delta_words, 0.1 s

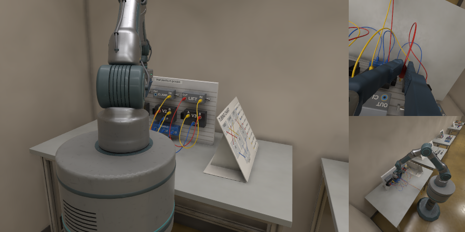R -168 327 1312, -3 100 1, -92 -4 38, 11. Base. Camera 593, 1 31 95, 100 -3 0

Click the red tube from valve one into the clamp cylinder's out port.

R right 35 up 1 away 16 tipnear 1 cw 1 tipright 2 close 3
